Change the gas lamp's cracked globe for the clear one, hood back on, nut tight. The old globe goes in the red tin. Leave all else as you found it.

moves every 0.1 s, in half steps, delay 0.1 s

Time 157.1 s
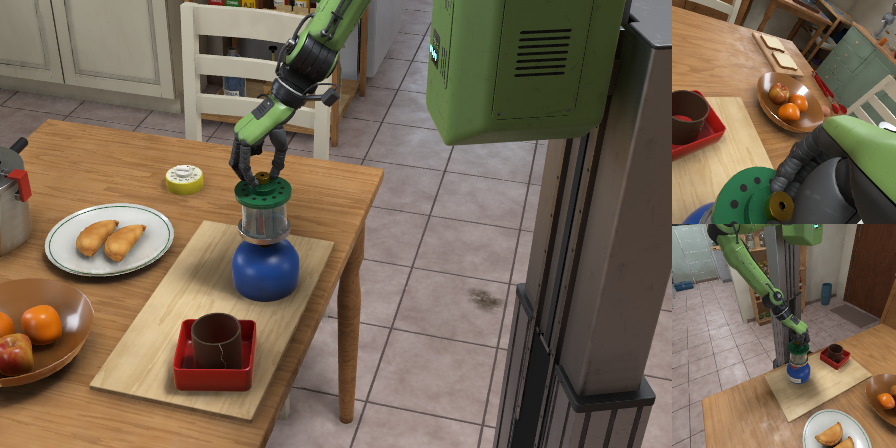C535 R471713593502600501409503459024t515526624i524565625m506566625r490540566e530605621

R500500500502532499500t501513497i499495498m500495498r500500497
R500500498502554500500t501514496i500494498m500494497
R500498498499574506500t501514496i500493498m499494498r500500497
R502496500498586510500t502513497m500496499r500500497
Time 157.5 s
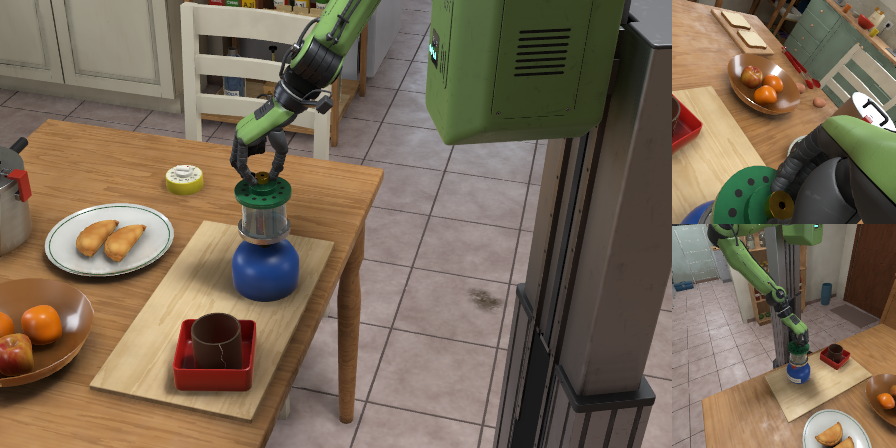C535 R471713593502600501400502495018t514530624i524564625m506563624r490540563e537610621

R502496499495590513500
R502498499499588512500t503510497i499495498m500497499r500500497
R500500498505582505500t503508498i499496499m500498499
R497500497507580498500t503509498i498495499m500497499r500501497
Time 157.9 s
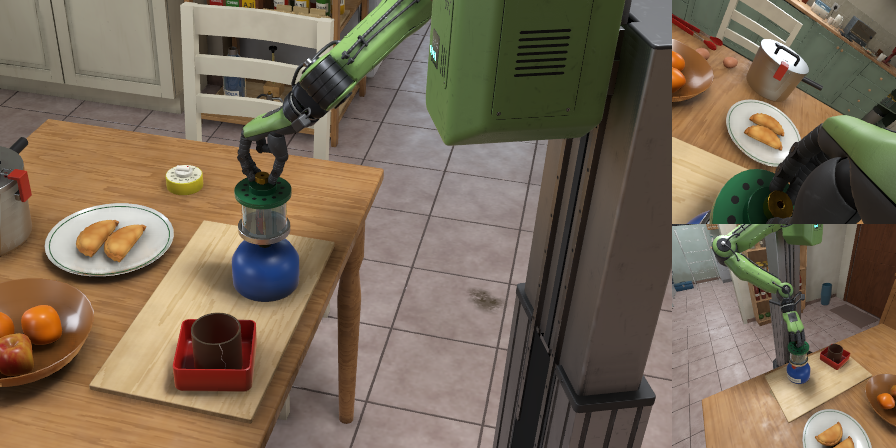C535 R472713593495600501417495556018t515530624i524564625m506563625r490541559e553633612

R494498499501584494500r500501497
R496498501495588495500t503511497i498493498m500496498
R495500503495590497500t503512497i499492498m500495498r500501498
R497498503494590499500
